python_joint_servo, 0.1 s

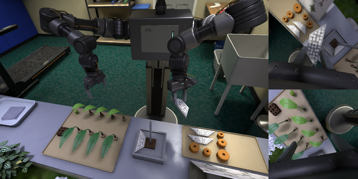R joints 123 50 -128 133 -68 7 -80, 397 -339 271, 0 0 -100, -92 40 -1, 110. L joints 119 9 -117 128 -69 1 53, 441 130 285, 24 13 -96, 48 -87 0, 44. Torso joints 777. Base. Camera 993 24 845, -73 -17 -66, -17 98 -7
right.servo_j([2.153, 0.879, -2.239, 2.323, -1.185, 0.126, -1.388])
right.gripper.move(0.110)
left.servo_j([2.075, 0.149, -2.037, 2.233, -1.197, 0.012, 0.933])
left.gripper.move(0.044)
torso.move(0.777)
base.move(0.000, 0.000, 0.000)

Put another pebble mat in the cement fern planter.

right.servo_j([2.152, 0.879, -2.239, 2.321, -1.185, 0.126, -1.389])
left.servo_j([2.005, 0.187, -2.033, 2.234, -1.143, -0.127, 0.461])
left.gripper.move(0.034)
base.move(0.000, 0.000, -0.001)
